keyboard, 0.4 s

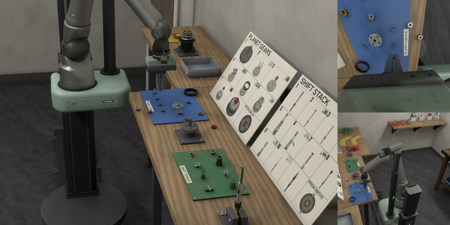R -9 795 1791, 0 100 0, -97 1 -23, 3. Base. Camera 865, 1 45 89, 100 -3 0

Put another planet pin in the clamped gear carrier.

> d40 r19 s98 x3
